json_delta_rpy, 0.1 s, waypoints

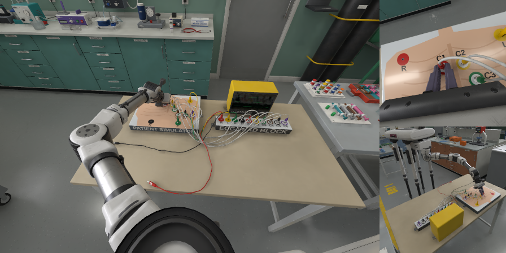R 991 -28 882, 56 -21 -80, -32 -95 2, 11. Base. Camera 248 -17 1466, 66 -15 -74, -22 -98 0

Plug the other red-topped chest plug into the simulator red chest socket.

{"arm": {"position": {"x": -1.0, "y": 0.4, "z": 2.0}, "rotation": {"roll": 0.0, "pitch": 0.4, "yaw": 0.0}, "grip": 0.15}}
